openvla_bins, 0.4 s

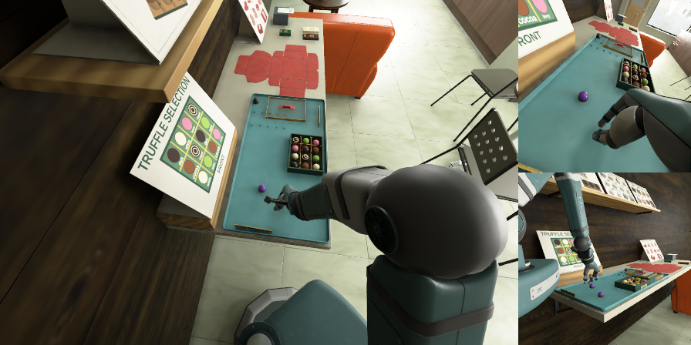R 65 117 779, -37 56 74, 31 -67 67, 2, tips 15 35 125, 16 59 126, 6 44 74. Base. Head 55 58. Camera 797, 0 -53 -85

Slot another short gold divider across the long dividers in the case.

128 128 128 128 128 128 4 128 128 128 128 128 128 128 128 128 55 128 128 128 128
